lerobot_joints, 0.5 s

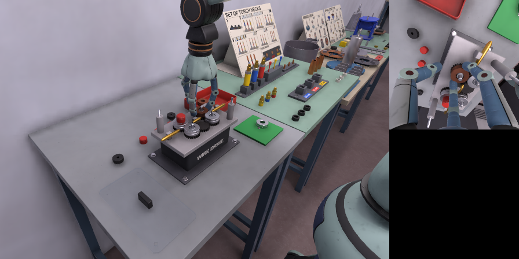R joints -5 22 106 -1 45 -168, 462 38 121, 0 0 -100, -99 13 0, 45, tips 0 -35 146, 25 13 153, -25 12 153. Torso joints 292. Base. Camera 68 484 467, 54 -60 -59, -73 -68 3
{"j1.pos": -4.6, "j2.pos": 21.7, "j3.pos": 106.5, "j4.pos": -0.9, "j5.pos": 45.0, "j6.pos": -167.5, "grip.pos": 32, "thumb_x.pos": 0.0, "thumb_y.pos": -35.1, "thumb_z.pos": 146.5, "index_x.pos": 25.2, "index_y.pos": 13.2, "index_z.pos": 153.4, "middle_x.pos": -24.8, "middle_y.pos": 12.3, "middle_z.pos": 153.3, "t1.pos": 291.7, "forward.pos": 0.0, "left.pos": 0.0, "turn_left.pos": 0.0}

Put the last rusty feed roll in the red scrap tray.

{"j1.pos": -3.9, "j2.pos": 18.9, "j3.pos": 104.3, "j4.pos": -0.7, "j5.pos": 49.8, "j6.pos": -163.5, "grip.pos": 21, "thumb_x.pos": 0.0, "thumb_y.pos": -35.0, "thumb_z.pos": 146.0, "index_x.pos": 11.6, "index_y.pos": 9.5, "index_z.pos": 150.3, "middle_x.pos": -11.2, "middle_y.pos": 9.7, "middle_z.pos": 150.2, "t1.pos": 291.7, "forward.pos": 0.0, "left.pos": 0.1, "turn_left.pos": 0.0}
